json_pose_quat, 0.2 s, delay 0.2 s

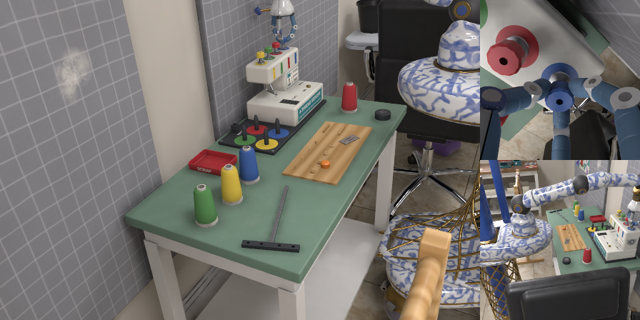R 700 -75 997, 0 1 -100, 20 -98 -1, 20, tips 0 -18 146, 16 9 146, -15 10 145. Base. Camera -97 1457 1470, 49 -71 -50, -85 -52 -10
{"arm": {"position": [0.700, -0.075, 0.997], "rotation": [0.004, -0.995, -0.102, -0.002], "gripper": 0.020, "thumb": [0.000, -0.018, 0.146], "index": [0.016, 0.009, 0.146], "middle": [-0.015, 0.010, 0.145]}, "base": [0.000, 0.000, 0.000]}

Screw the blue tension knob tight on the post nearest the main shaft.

{"arm": {"position": [0.699, -0.076, 0.998], "rotation": [0.000, -0.994, -0.112, -0.001], "gripper": 0.008, "thumb": [0.000, -0.019, 0.146], "index": [0.017, 0.009, 0.146], "middle": [-0.016, 0.010, 0.145]}}
